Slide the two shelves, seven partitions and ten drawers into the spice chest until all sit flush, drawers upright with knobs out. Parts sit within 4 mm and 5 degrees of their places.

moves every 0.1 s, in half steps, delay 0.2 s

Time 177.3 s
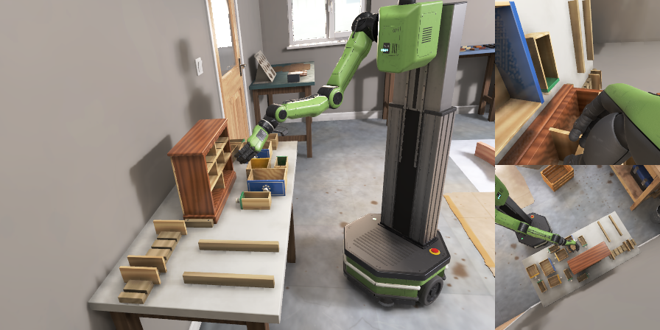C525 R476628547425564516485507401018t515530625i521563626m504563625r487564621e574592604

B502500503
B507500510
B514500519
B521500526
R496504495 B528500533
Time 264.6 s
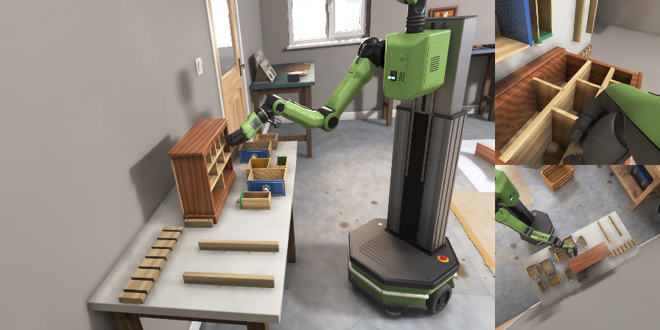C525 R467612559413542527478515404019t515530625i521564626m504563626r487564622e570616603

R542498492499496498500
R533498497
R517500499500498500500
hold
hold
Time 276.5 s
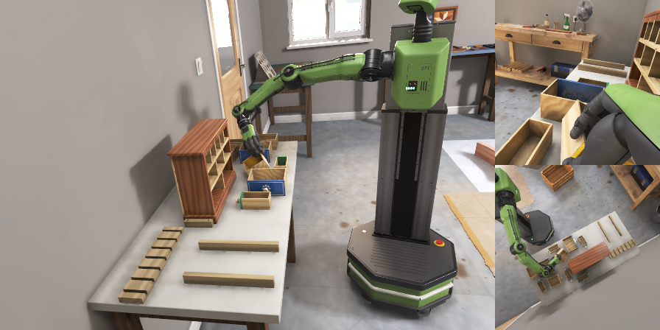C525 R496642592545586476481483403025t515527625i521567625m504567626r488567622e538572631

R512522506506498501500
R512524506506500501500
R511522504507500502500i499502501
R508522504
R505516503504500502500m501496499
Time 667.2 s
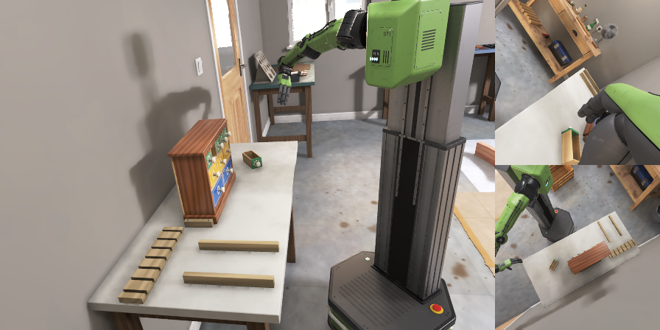C525 R527607664468593480505481402096t515488623i521606624m504606626r488607622e561542636

hold
hold
hold
hold
hold
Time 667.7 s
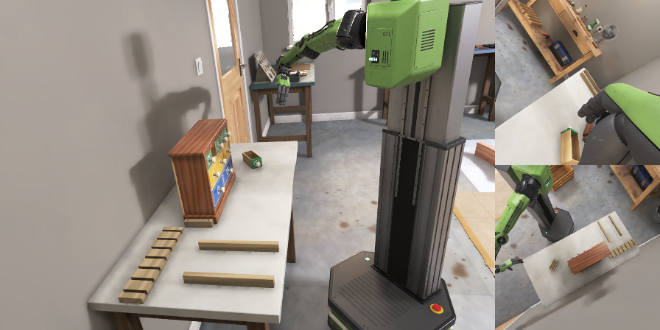C525 R526607664468593480506481402096t515488623i521606624m504606626r488607622e560542636

R490500485496500495500t500510501i500496501m500495499r500495500
R475502469492500491500t500516501i500488501m500488499r500488500
R464506455490500488500t500515501i500487501m500488500
R461508449489500486500t500506500i500489500m500488500r500489500
R463508448489502486500t500503500i500496500m500494501r500496500
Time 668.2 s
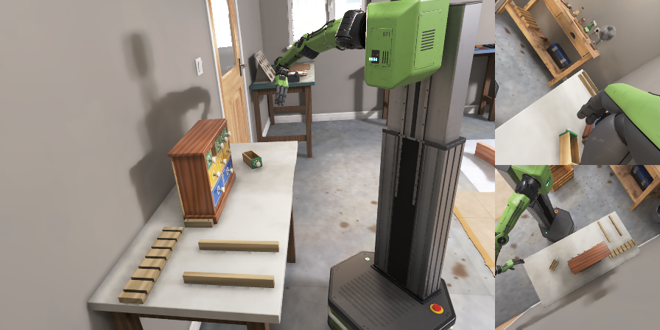C525 R524608660471593477505478403089t515496624i521600626m504601625r488602622e559541636

R467510449490502485500t500503500i500501500m499500500r500495500
R467512449493502485500t500501500i500498500m500499500
R467514449494502487500i500498500
R467516449494504489500
R469518448497506490500m500499500
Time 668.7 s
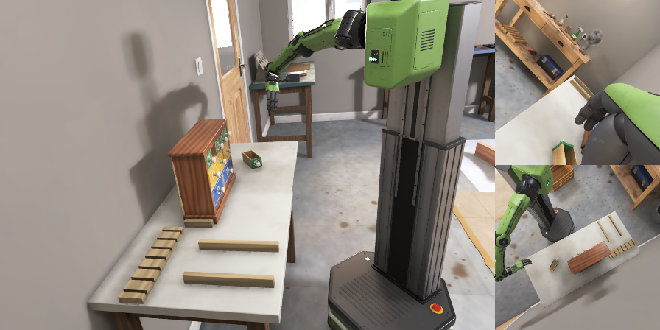C525 R514611646484594469500469405071t515505624i521591626m504591625r488591622e553538634

R471520449497506490500
R471522449498506491500
R473522450501508492500
R473522450502508493500
R475522453501508494500
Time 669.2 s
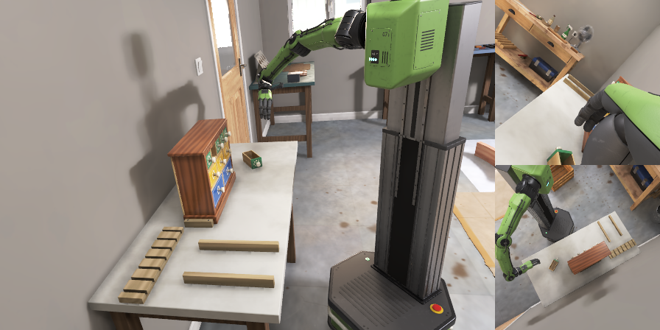C525 R506616632492594466492466406070t516505624i521589626m504589625r488590622e550537633

R479522458502510496500
R482522461503510497500
R483520463503508497500
R483518463503508497500
R481520464504510499500
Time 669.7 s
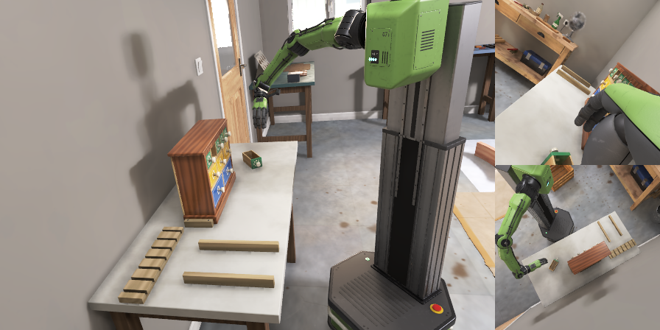C525 R500622620495595469483468407070t516505624i521589626m504589625r488590622e548536633

R481520464504512499500
R482520465504512499500
R484520464506512501500
R484522464506514501500
R484520464506514501500
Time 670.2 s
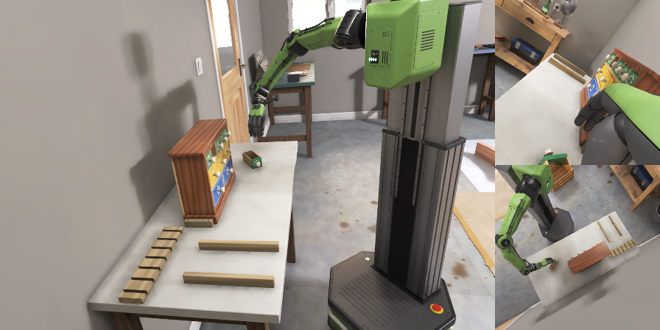C525 R495628610494596473473472408070t516505624i521589626m504589625r488590622e548536632

R484520464507514502500
R484520467508516501500
R485518468508516501500
R486516470508516504500
R487516472508516504500
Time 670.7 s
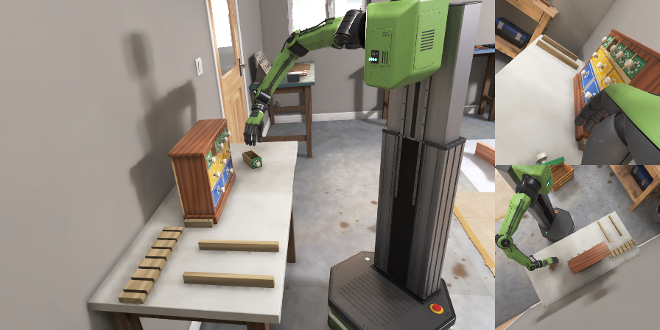C525 R490633601490598481461478411070t516505624i521589626m504589625r488590622e548537632

R489514473508518504500
R488512476508518504500
R491510479508516504500
R492508481509516505500
R493506482509516505500
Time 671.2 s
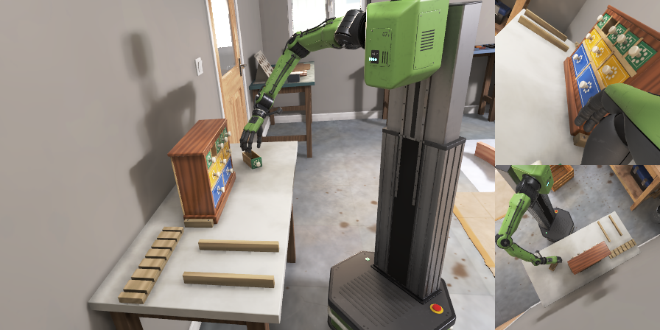C525 R487637594485598491447484417070t516505624i521589626m504589625r488590622e549538633

R495504484508518504500
R496504485510518502500
R497502487511516504500
R498500488509516505500
R501498492509518505500
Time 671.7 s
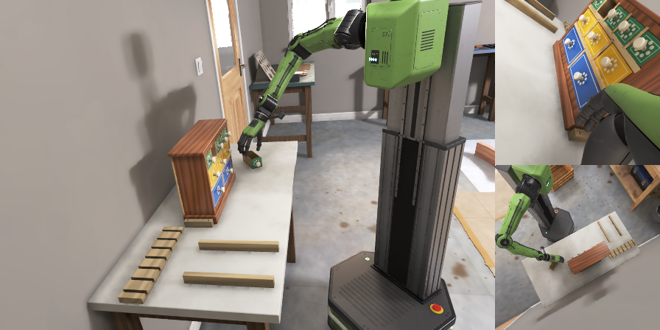C525 R485639590481598502435489425070t516505624i521589626m504589625r488590622e551540633

R502496493511518504500
R503496495511516504500
R505496496511516504500
R506494498510518502500
R507492499510518502500
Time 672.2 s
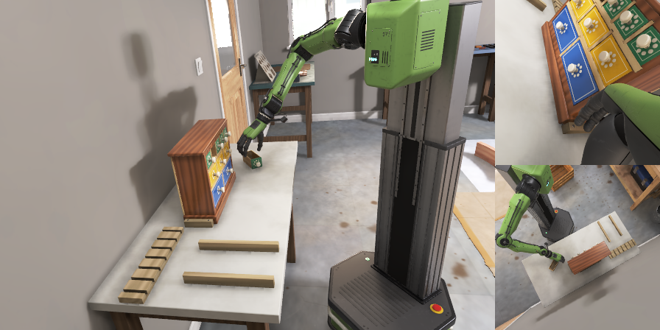C525 R485638589479597515424493436070t516505624i521589626m504589625r488590622e553543633

R508490501511516504500
R511490501512516503500
R514488504511518501500
R515488506511518501500
R513490507511516501500
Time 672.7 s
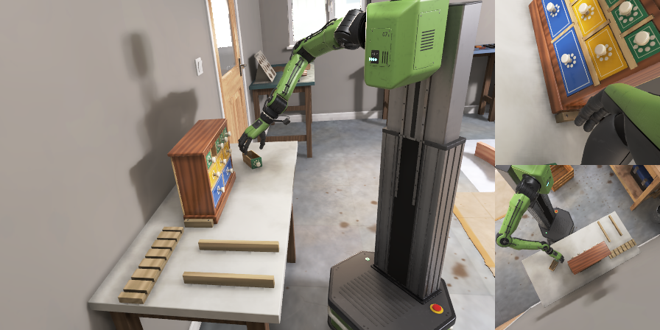C525 R487636589480594528414497448070t516505624i521589626m504589625r488590622e555546633

R507506512510512502500
R501522517506508501500
R498528514
R496524508
R497516503
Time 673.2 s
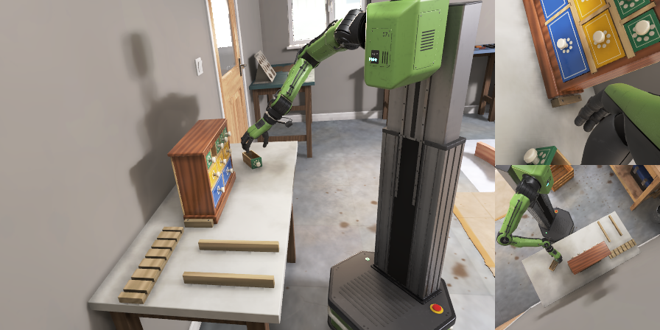C525 R490637592483591538408500460070t516505624i521589626m504589625r488590622e560553633

hold
hold
R500498500500500500500
hold
hold
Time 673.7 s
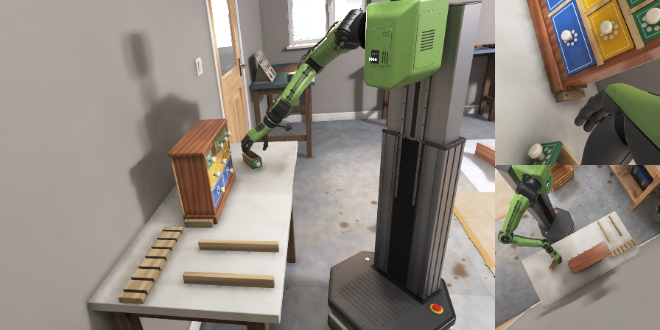C525 R489640594483591538408500460070t516505624i521589626m504589625r488590622e564558631

R498518504
R496536508
R494544512
R493546513
R493548516500502500500
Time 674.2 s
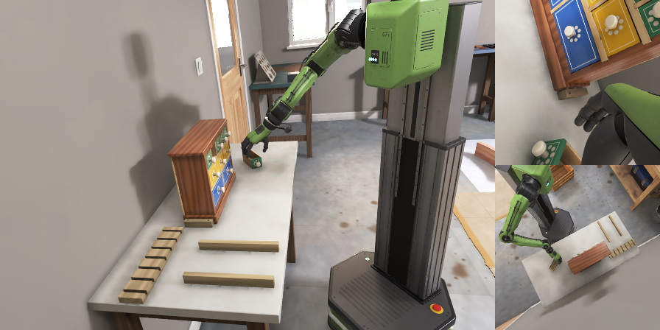C525 R489644595483591538408500460070t516505624i521589626m504589625r488590622e566562630

R493544516
R493534513
R493524511
R497512505
R498504501
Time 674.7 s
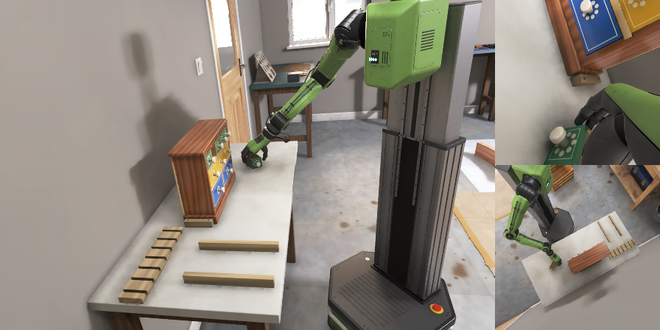C525 R487656599484591539408500461070t516505624i521589626m504589625r488590622e571574624

hold
hold
Rt499504500i500497500m500496500r500496500
Rt499505500i500496500m500495500
Rt500505500i500496500m500495500r500495500
Rt500505500i500496500m500495500r500495500
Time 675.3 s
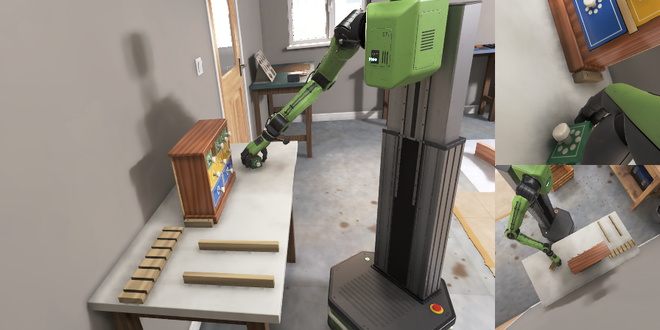C525 R487657600483591539408500461069t515505624i521588626m504589625r488589622e572575623

Rt500504500i500496500m500495500r500495500
Rt500504500i500496500m500495500r500495500
Rt500504500i500495500m500495500r500495500
Rt500504500i500495500m500495500r500495500
Rt500499500i500495500m500495500r500495500
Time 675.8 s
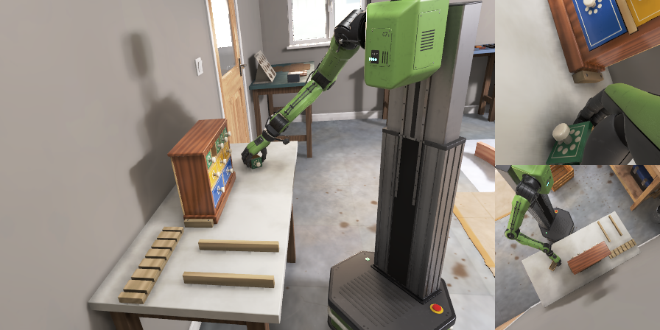C525 R487657600483591539408500461054t515512624i521582626m504580625r488581622e572575623

Ri500495500m499500500r500495500
Rt500501500i500499500m500499500r499500500
Rt501516498i500494499m500497499r500499500
Rt502529494i500488497m500492498r500497499
Rt503536491i500482496m500490497r500494499
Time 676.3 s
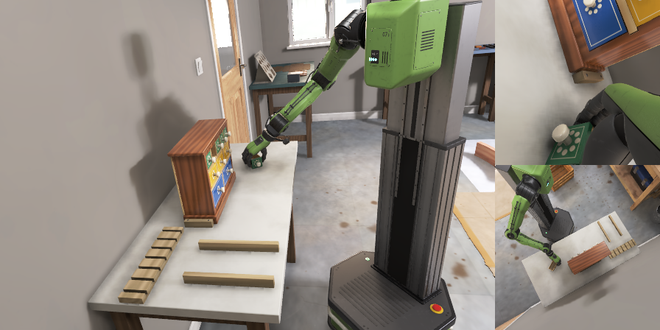C525 R487657600483591539408500461051t515511624i521576626m504577625r488576622e572575623

Ri499481495
Rt502535491i499479495m501488497
hold
Rr501494499
Rm500489497
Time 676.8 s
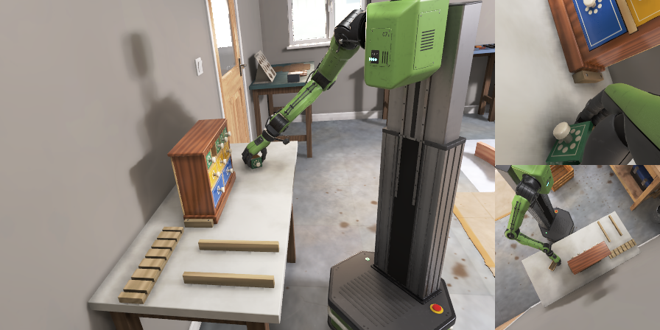C525 R487657600483591539408500461046t516515624i520576625m504576625r487576622e572575623

Rt503535490
Rt502535490
hold
Rt500535490
hold
Rt499536490
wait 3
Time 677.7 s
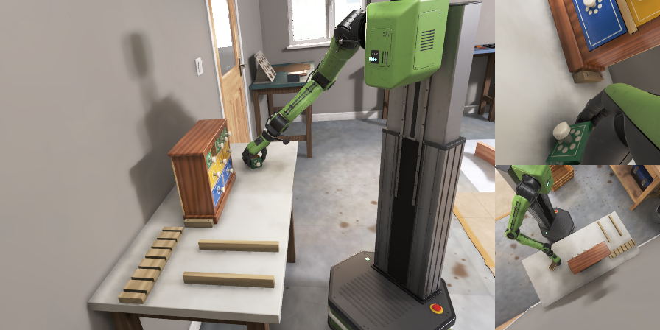C525 R487657600484591539408500461046t515515624i520576625m504576625r488575622e572575623

hold
R500496500
R500484500e500484500
R500468500e500468500
R500452500e498454504
R502446499e495448507
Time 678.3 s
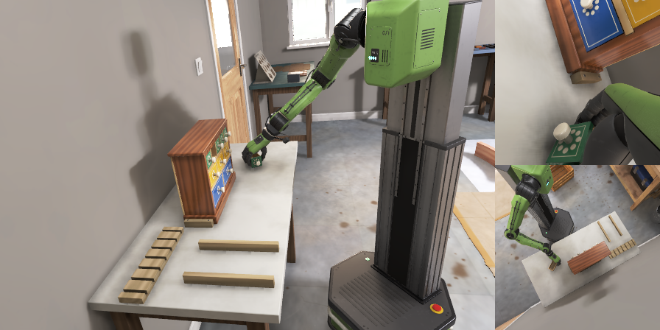C525 R487655600484591538408500461046t515515624i520576625m504576625r488575622e572574623

R500450500e498452504
R500458500e500458500
R499460498e500462497
R499458498e500462497
R500460500e502462496
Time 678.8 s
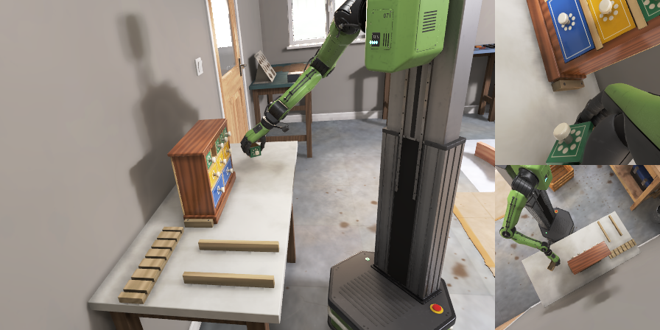C525 R487642600483591539408500461046t515515624i520576625m504576625r488575622e571561624

R500472500e504472492
hold
hold
hold
hold
